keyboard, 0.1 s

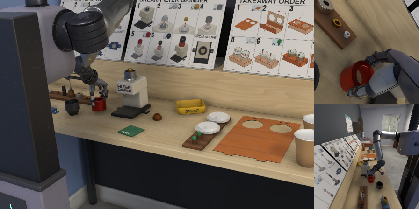R -264 560 1578, 0 100 0, 50 0 87, 52, tips 13 3 105, 20 68 105, 4 68 105, -8 36 47. Base. Camera 603, -2 35 94, 100 5 0

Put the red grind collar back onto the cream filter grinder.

> d6 r20 w2 q2 x15
